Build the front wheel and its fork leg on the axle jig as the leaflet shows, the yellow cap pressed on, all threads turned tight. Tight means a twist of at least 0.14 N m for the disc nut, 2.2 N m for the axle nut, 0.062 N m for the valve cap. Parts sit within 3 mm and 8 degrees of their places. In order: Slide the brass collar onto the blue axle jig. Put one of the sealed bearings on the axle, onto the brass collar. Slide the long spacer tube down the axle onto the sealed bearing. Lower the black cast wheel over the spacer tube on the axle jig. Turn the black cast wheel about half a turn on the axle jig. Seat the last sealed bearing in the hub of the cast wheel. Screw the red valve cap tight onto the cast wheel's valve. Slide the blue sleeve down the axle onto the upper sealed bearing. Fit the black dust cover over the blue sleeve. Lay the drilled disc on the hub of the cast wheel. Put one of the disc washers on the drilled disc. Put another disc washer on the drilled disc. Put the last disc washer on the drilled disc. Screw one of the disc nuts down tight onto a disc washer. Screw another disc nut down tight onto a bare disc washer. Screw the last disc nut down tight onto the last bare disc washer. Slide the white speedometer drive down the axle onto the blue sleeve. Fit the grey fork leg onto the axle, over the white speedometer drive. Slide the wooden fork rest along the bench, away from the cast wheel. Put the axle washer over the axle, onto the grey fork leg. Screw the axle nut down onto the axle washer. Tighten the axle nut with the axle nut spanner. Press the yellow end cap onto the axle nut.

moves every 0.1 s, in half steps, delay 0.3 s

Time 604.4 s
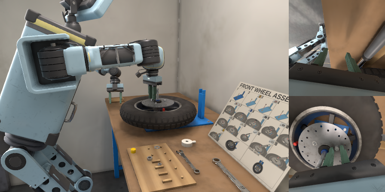C514 R509577537500600499431501572020e502510461 L450598586503591459600500507057e379518627

R500500500500392500500
R500500500500394500500
R500502500500398500500e500504500
R500504500500422500500
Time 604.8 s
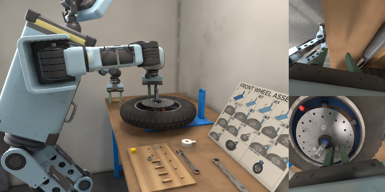C514 R509577537501600499400501499020e502511461 L450598586502591459600500507057e379518627

R500508500500452500500
R500508500500478500500
hold
R500500500
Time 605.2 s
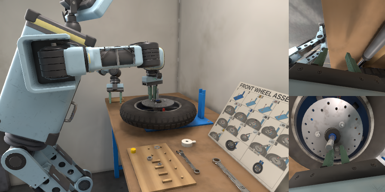C514 R509577537501600499422500438020e503512460 L450598586503591459600500507057e379518627

R500500500500500500480
hold
hold
hold
